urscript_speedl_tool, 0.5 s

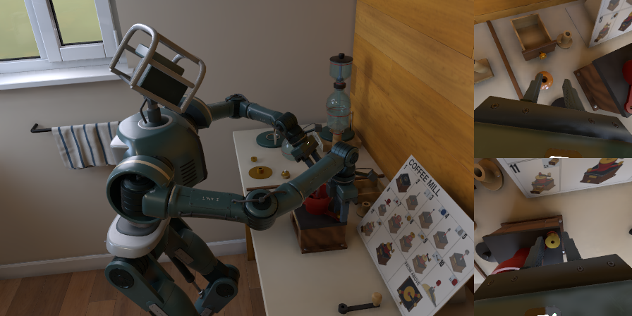R 265 814 1045, 1 100 1, 18 0 -98, 36. L 248 821 1310, 54 77 -33, -52 -1 -86, 40. Base. Camera 933, -3 50 87, 100 6 0

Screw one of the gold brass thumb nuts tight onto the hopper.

speedl(in_tool([0.001, -0.001, 0.001, 0.01, -0.01, -1.98]), a=5) # right
rq_move(173) # right
speedl(in_tool([0.000, 0.000, 0.000, 0.00, 0.00, 0.00]), a=5) # left
rq_move(162) # left
set_base([0.000, 0.000, 0.000])
